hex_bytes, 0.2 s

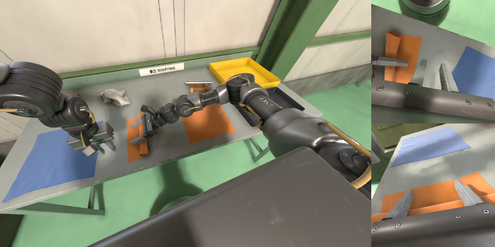R -253 502 335, -87 42 -25, -27 -1 96, 90. L -298 433 215, 1 100 0, -93 1 -37, 30. Base. Head -22 52. Camera 524, 0 79 62, 100 0 0

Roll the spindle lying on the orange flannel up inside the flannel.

8168008678008008002F9800800800800800800B97800800800800800
